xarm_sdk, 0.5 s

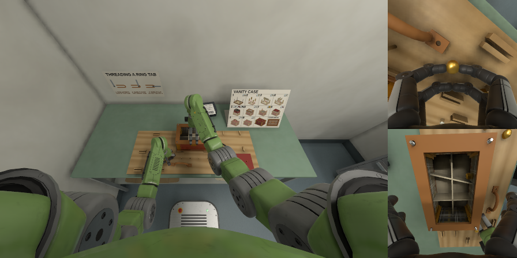R 570 1 165, 0 0 -100, -100 0 0, 126, tips 19 -100 127, 18 100 130, -18 102 129, -18 -100 130. L 434 192 11, 6 3 -100, -50 86 0, 17, tips 18 17 130, 18 -16 130, -18 -7 127, -18 7 126. Base. Head 0 56. Camera 105 1 875, 56 0 -83, 0 -100 0
right.set_servo_cartesian([569.8, 0.9, 164.7, 179.7, -0.3, -90.2])
right.set_gripper_position(850)
right.move_thumb(18.6, -100.4, 127.3)
right.move_index(18.4, 100.3, 129.9)
right.move_middle(-18.4, 102.1, 129.0)
right.move_ring(-18.4, -100.5, 129.8)
left.set_servo_cartesian([433.6, 192.3, 10.9, -179.8, 4.1, -149.8])
left.set_gripper_position(114)
left.move_thumb(18.5, 16.5, 129.7)
left.move_index(18.4, -16.5, 130.1)
left.move_middle(-18.4, -6.8, 126.6)
left.move_ring(-18.4, 7.3, 125.9)
base.move(0.0, 0.0, 0.0)
head.move(0.0, 56.0)

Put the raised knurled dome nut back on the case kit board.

right.set_servo_cartesian([568.3, 1.0, 129.5, 180.2, 0.2, -90.1])
right.move_thumb(18.6, -91.7, 133.9)
right.move_index(18.4, 86.1, 138.0)
right.move_middle(-18.4, 91.2, 135.8)
right.move_ring(-18.4, -86.6, 137.9)
left.set_servo_cartesian([434.6, 192.8, 26.4, -179.7, 4.1, -152.4])
left.set_gripper_position(157)
left.move_thumb(18.4, 20.4, 129.4)
left.move_index(18.4, -20.3, 130.7)
left.move_middle(-18.4, -10.7, 126.8)
left.move_ring(-18.4, 11.3, 126.2)
base.move(-0.1, 0.0, 0.0)
head.move(0.2, 56.0)
